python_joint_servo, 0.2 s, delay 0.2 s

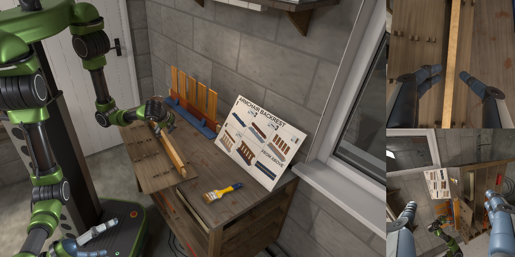R joints 69 8 96 115 -106 115, 403 -459 218, 65 67 -35, -29 -21 -93, 126, tips 0 -75 146, 12 74 147, -12 74 147. L joints -22 -6 125 134 104 30, 385 213 104, -21 31 -93, 82 57 0, 33, tips 0 25 146, 12 -24 147, -12 -25 147. Torso joints 610. Base. Camera 712 -810 901, -14 80 -59, 99 17 0
right.servo_j([1.202, 0.143, 1.670, 2.006, -1.846, 2.005])
right.gripper.move(0.126)
right.move_thumb(0.000, -0.075, 0.146)
right.move_index(0.012, 0.074, 0.147)
right.move_middle(-0.012, 0.074, 0.147)
left.servo_j([-0.377, -0.101, 2.190, 2.343, 1.822, 0.524])
left.gripper.move(0.033)
left.move_thumb(0.000, 0.025, 0.146)
left.move_index(0.012, -0.024, 0.147)
left.move_middle(-0.012, -0.025, 0.147)
torso.move(0.610)
base.move(0.000, 0.000, 0.000)

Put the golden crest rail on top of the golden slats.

left.servo_j([-0.376, -0.119, 2.153, 2.354, 1.785, 0.565])
left.move_thumb(0.000, 0.026, 0.146)
